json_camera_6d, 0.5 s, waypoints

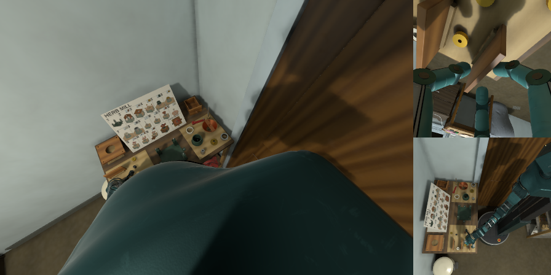R -457 314 744, -28 60 75, 57 73 -37, 35, tips 0 -26 153, 22 13 152, -22 13 152. Base. Camera 1685, 0 -45 -89
{"arm": {"position": [-0.457, 0.314, 0.744], "rotation": [0.769, -0.328, 0.549, 0.574, 0.731, -0.368], "gripper": 0.035, "thumb": [0.000, -0.026, 0.153], "index": [0.022, 0.013, 0.152], "middle": [-0.022, 0.013, 0.152]}, "base": [0.000, 0.000, 0.000]}

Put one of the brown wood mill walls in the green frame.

{"arm": {"position": [-0.456, 0.320, 0.756], "rotation": [0.774, -0.322, 0.546, 0.567, 0.736, -0.370], "gripper": 0.036, "thumb": [0.000, -0.026, 0.153], "index": [0.022, 0.013, 0.152], "middle": [-0.022, 0.013, 0.152]}, "base": [0.000, 0.000, 0.000]}
